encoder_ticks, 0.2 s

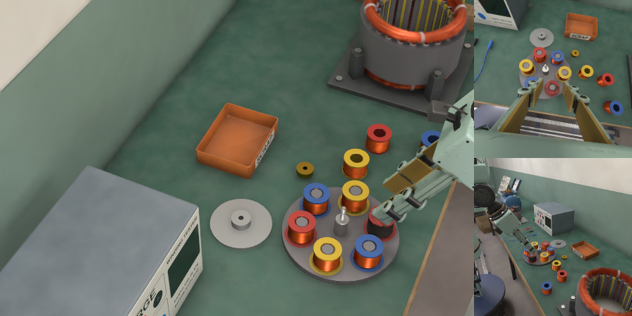R joints -25 41 142 118 30 -5, 458 370 104, -2 48 -88, 100 3 -1, 55. Torso joints 146. Camera -368 262 1066, 61 29 -74, 42 -91 -1
1759,2518,3662,3390,2391,1990,55,146

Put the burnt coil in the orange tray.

1754,2552,3660,3446,2409,1931,55,146
